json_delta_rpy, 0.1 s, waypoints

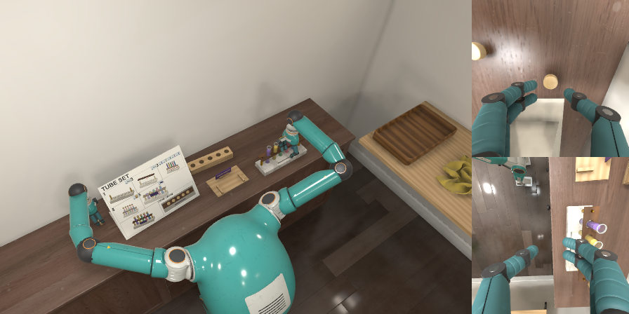R 302 -495 1038, 1 0 -100, 100 0 1, 38, tips 0 -28 145, 12 27 146, -12 27 147. L 591 413 866, 0 -8 -100, 100 1 0, 41, tips 0 30 145, 12 -28 146, -12 -28 146. Base. Camera -480 374 2382, 52 -37 -77, -56 -83 2

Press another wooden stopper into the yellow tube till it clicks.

{"right": {"position": {"x": 0.1, "y": -0.3, "z": -0.1}, "thumb": {"thumb_x": 0.0, "thumb_y": -0.1, "thumb_z": -0.3}, "index": {"index_x": 0.0, "index_y": 0.5, "index_z": 0.1}, "middle": {"middle_x": 0.0, "middle_y": 0.9, "middle_z": -0.1}}, "left": {"position": {"x": 2.4, "y": 0.7, "z": -17.7}, "rotation": {"roll": 0.5, "pitch": 0.1, "yaw": 0.0}, "thumb": {"thumb_x": 0.0, "thumb_y": 0.2, "thumb_z": -0.1}, "index": {"index_x": 0.0, "index_y": -0.6, "index_z": 0.0}, "middle": {"middle_x": 0.0, "middle_y": -0.6, "middle_z": 0.0}}, "base": {"forward": -0.5, "left": 0.2, "turn_left": 0.0}}
